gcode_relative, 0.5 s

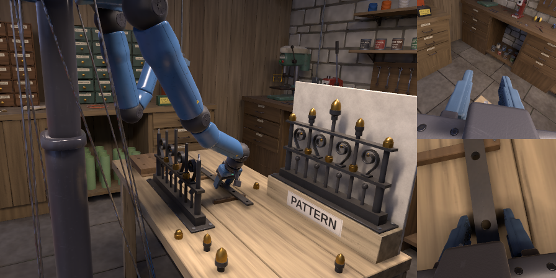R 510 88 20, 0 57 -82, 100 1 0, 50. L 493 496 526, 79 54 -29, 57 -82 0, 40. Base. Camera -177 -1058 573, 46 85 -25, 89 -46 3

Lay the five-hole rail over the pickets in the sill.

T1 G91 G1 X-0.6 Y0.3 Z0.4 A0.0 B0.0 C-0.2 S0.0
